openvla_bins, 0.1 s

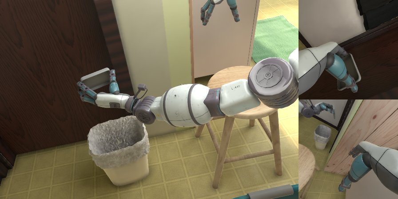R 326 -364 1215, 14 71 69, -99 4 16, 119, tips 21 -14 152, 30 130 154, 6 130 155. L -210 -79 1071, -48 -70 54, 88 -41 25, 119, tips 20 12 152, 30 -127 154, 6 -127 155. Camera 1281, -14 -71 -69

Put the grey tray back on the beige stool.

128 128 128 128 128 128 255 128 128 128 128 128 128 128 128 128 130 128 128 127 128 128 221 128 128 128 128 128 128 128 128 128
